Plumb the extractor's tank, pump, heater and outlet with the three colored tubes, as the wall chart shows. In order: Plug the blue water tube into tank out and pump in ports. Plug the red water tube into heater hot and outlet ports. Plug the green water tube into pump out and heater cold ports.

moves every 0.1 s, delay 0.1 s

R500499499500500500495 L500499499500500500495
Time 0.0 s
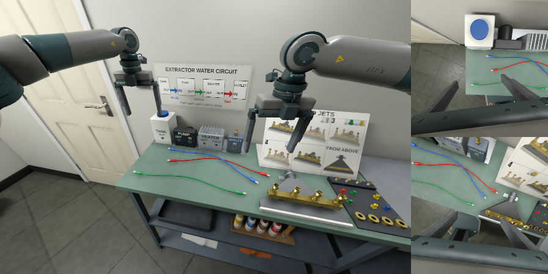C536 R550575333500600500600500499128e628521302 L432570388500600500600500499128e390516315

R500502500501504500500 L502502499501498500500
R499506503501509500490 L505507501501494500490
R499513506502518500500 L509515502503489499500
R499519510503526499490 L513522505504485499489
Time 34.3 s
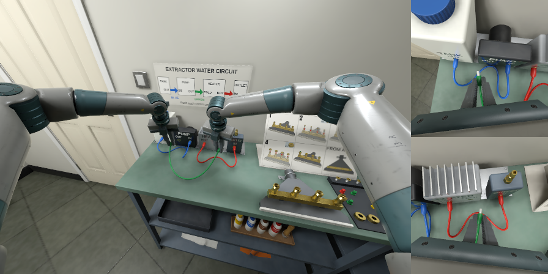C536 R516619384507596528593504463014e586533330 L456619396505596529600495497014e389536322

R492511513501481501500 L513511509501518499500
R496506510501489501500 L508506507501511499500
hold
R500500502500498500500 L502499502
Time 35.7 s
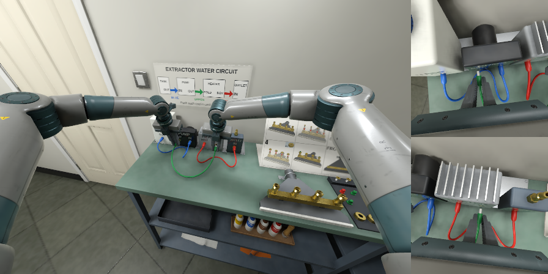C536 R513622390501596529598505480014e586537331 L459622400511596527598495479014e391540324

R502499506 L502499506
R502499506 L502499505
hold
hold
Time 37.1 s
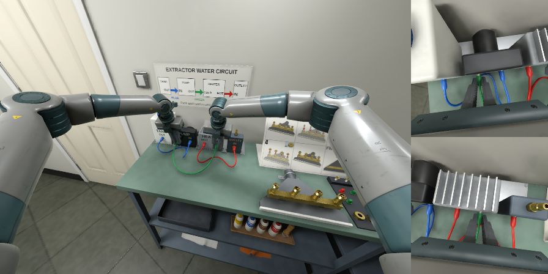C536 R514622395501596528598505480014e585539333 L461622406511596526598495479014e396541328

L502500509
R501500504 L501500503
R500500499 L500499499
R500500497 L500499497
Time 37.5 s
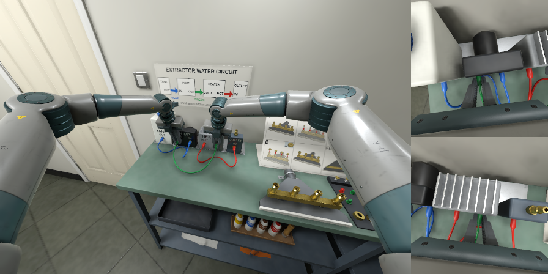C536 R515622396500596528598505480014e584539333 L461622407511596526598495479014e397541328

R500500496 L500499496
hold
hold
hold
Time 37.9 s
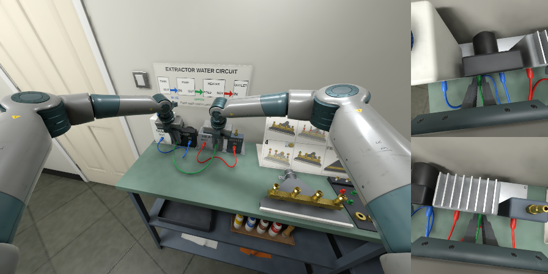C536 R514622395501596530598506480014e585538331 L460622405511595528598495479014e395541326

R500500497500500500522 L500499497500500500523
hold
hold
hold
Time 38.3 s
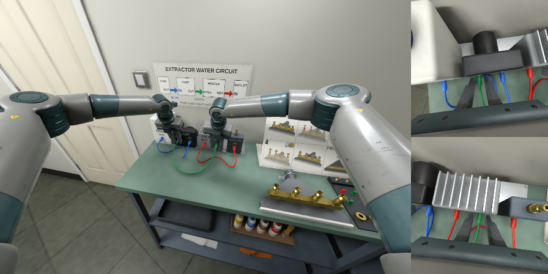C536 R514622394501596530598506480036e585538331 L460622405511595528598495479037e394541325

R500498498 L501498499
R501491497 L500492497
R501483493500500500504 L499483494500500500503
R503471486 L494472487500500501500
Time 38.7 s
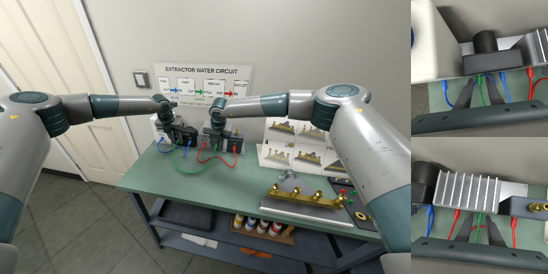C536 R514621394501596530598506480036e585537331 L460621404511595528598495479040e394540325

R504464477499500499508 L489463481500500501508
R508460468499500498500 L482459473500500502500
R510460460499500497508 L476459467500500502508e474475478
R512460455499500497500 L472460463500500503500
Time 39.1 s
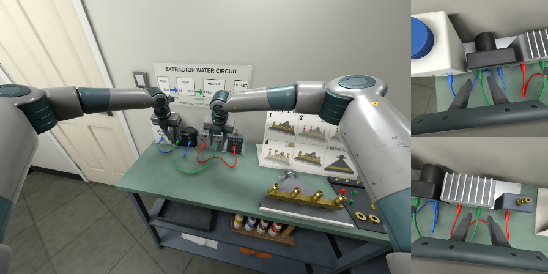C536 R515611387502596529598504480055e589529327 L457610399510595528598496479056e387533320

R513462454499500497505 L471462463500500503505
R512467459499500497500e513473485 L474467467
R511474467 L479474473500500502500
R507483478499500498500 L487483482
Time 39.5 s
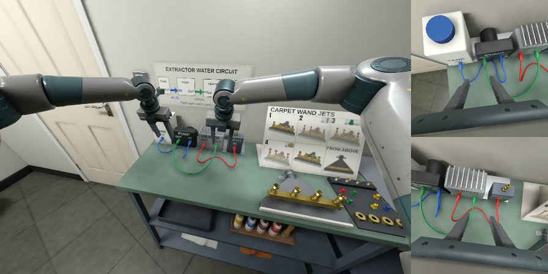C536 R519600375504596529598502480060e594522324 L449600389507595529598499479061e380527313

hold
L498496496
hold
hold
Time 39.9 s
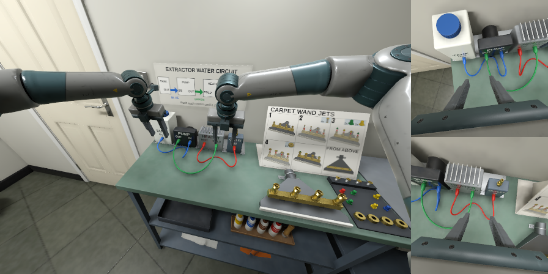C536 R520596370506596529598500480060e596518322 L445596385507596529598500479061e377525310

hold
hold
hold
hold
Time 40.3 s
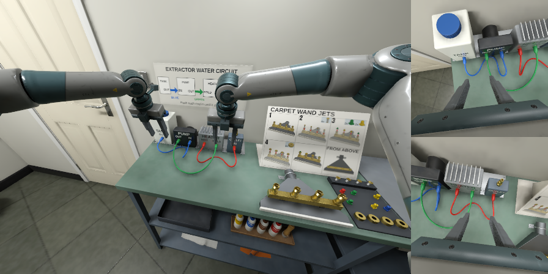C536 R520596370506596528598500480060e595518322 L445596385506596529598500479061e377525310

hold
hold
hold
hold
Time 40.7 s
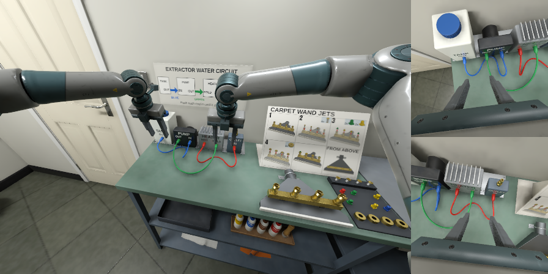C536 R520596370506596528598500480060e595518321 L445596385506596529598500479061e377525310

done
